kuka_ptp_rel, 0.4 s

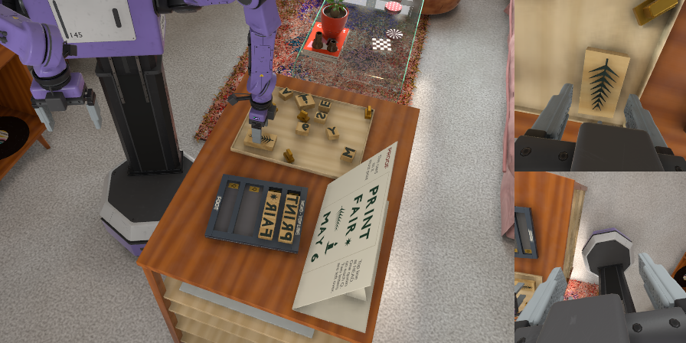R joints 133 10 60 83 107 96 -152, 489 -1 412, 0 0 -100, 0 -100 0, 94. L joints 130 34 -34 130 -53 12 70, 221 445 59, -1 0 -100, 93 -36 0, 68. Torso joints 794. Base. Camera 1226 341 1156, -61 6 -79, 8 100 1

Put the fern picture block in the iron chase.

R: PTP_REL {A1 0.10, A2 0.24, A3 0.02, A4 0.38, A5 -0.01, A6 -0.16, A7 0.18}
L: PTP_REL {A1 -5.34, A2 0.21, A3 2.78, A4 -2.55, A5 1.31, A6 2.31, A7 -0.90}
